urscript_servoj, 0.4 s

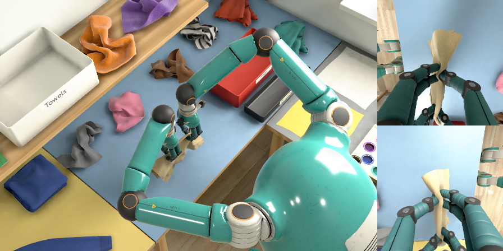R joints 151 37 -118 93 -52 61 67, 491 9 132, 0 0 -100, -100 0 0, 0, tips 0 -8 143, 12 6 145, -12 6 145. L joints 104 56 -57 105 -89 101 73, 495 118 130, 1 0 -100, 100 1 1, 0, tips 0 5 144, 12 -8 146, -12 -7 145. Torso joints 365. Base. Camera -194 726 1614, 39 -41 -82, -76 -65 -4
servoj([2.6308, 0.6390, -2.0563, 1.6214, -0.9090, 1.0642, 1.1728]) # right
rq_move(255) # right
set_thumb([0.000, -0.008, 0.143]) # right
set_index([0.012, 0.006, 0.145]) # right
set_middle([-0.012, 0.006, 0.145]) # right
servoj([1.8116, 0.9791, -1.0014, 1.8410, -1.5601, 1.7655, 1.2677]) # left
rq_move(255) # left
set_thumb([0.000, 0.005, 0.144]) # left
set_index([0.012, -0.008, 0.146]) # left
set_middle([-0.012, -0.007, 0.145]) # left
set_torso([0.365])
set_base([0.000, 0.000, 0.0000])

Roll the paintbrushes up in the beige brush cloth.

servoj([2.5744, 0.6119, -2.0526, 1.5031, -0.9089, 1.0963, 1.1086]) # right
set_thumb([0.000, 0.000, 0.139]) # right
set_index([0.012, 0.000, 0.142]) # right
set_middle([-0.012, 0.000, 0.142]) # right
servoj([1.8157, 0.9426, -1.0205, 1.7264, -1.5971, 1.7518, 1.1836]) # left
set_thumb([0.000, -0.003, 0.139]) # left
set_index([0.012, 0.000, 0.143]) # left
set_middle([-0.012, -0.001, 0.142]) # left
set_base([0.000, 0.000, -0.0003])
